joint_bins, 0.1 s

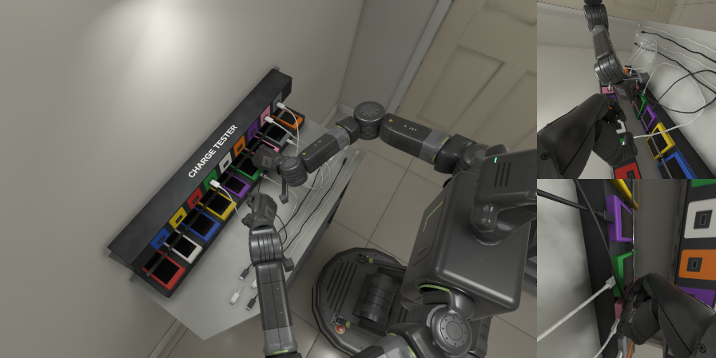R joints 80 18 -87 85 22 -91 35, 610 -126 69, 20 -67 -71, 96 28 1, 7, tips 17 31 106, 18 62 107, 6 44 75, -10 40 66, -21 40 59. L joints 103 55 -93 109 96 -37 -57, 534 129 208, 70 -8 -71, 12 99 0, 11, tips 18 -28 107, 18 -65 108, 6 -43 74, -10 -40 66, -22 -39 60. Torso joints 277. Base. Camera 318 418 1049, 23 -42 -88, -89 -46 -1

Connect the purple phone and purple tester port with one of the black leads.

128 128 128 128 128 128 128 20 128 128 128 127 127 128 128 128 128 128 128 128 128 128 128 128 128 128 128 128 128 128 29 128 128 128 128 128 128 128 128 128 128 128 128 128 128 128 128 128 128 128
